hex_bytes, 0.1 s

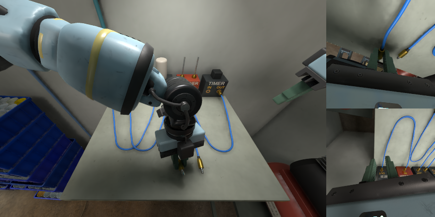R 326 187 225, -9 96 26, -95 0 -31, 25. L 48 336 109, 8 96 -28, 96 0 28, 14. Base. Head 0 45. Camera 378, 0 71 70, 100 0 0

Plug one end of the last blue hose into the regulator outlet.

800800800800800800C6F7FF79C78E86F7F7970FF4800800800800800
